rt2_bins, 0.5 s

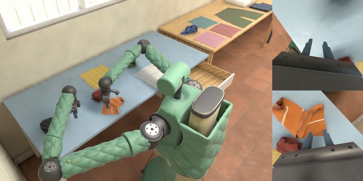R 548 129 872, 0 -1 -100, -69 73 -1, 35. L 626 358 910, 0 -1 -100, 79 -62 0, 36. Base. Camera -353 895 2031, 48 -58 -66, -78 -63 -1

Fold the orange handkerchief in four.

0 130 136 120 127 129 154 173 130 130 128 128 128 101 172 128 128 128
